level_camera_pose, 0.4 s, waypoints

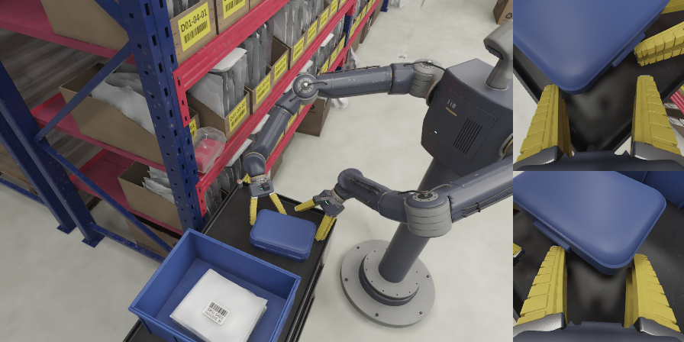R 42 1088 780, 23 64 -73, -97 8 -24, 99. L 190 1082 757, -60 78 -20, -48 -15 86, 110. Camera 1959, 0 72 69, 100 1 0
R511772445523564427403508476099 L547770439440578480452485586110

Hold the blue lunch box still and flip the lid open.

R513772444526564427404509473099 L546771440440578482454484588110
